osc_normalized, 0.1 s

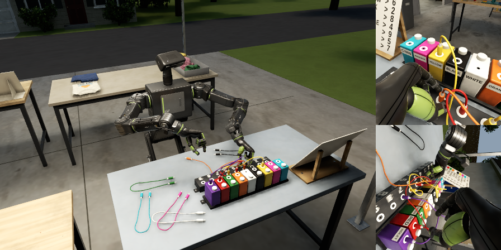R 647 -53 215, 68 14 -72, -20 98 0, 13, tips 15 27 124, 15 67 125, 6 43 74, -10 40 66, -22 39 59. L 675 196 68, 44 -43 -78, -70 -71 0, 10, tips 18 -29 124, 15 -64 125, 7 -44 65, -10 -42 58, -22 -40 53. Base. Camera 1576 -479 935, -81 32 -49, 39 92 -4

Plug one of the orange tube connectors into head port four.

[0.000, 0.000, 0.000, 0.000, 0.000, 0.000, 0.74, 0.000, 0.000, 0.000, 0.000, 0.000, 0.000, 0.000, 0.000, 0.000, 0.000, 0.000, 0.000, 0.000, 0.000, 0.000, 0.000, 0.000, 0.000, 0.000, 0.000, 0.000, 0.81, 0.000, 0.000, 0.000, 0.003, 0.008, 0.001, 0.000, 0.022, 0.008, 0.007, 0.019, 0.013, 0.001, 0.006, 0.003, 0.000, 0.000, 0.000]
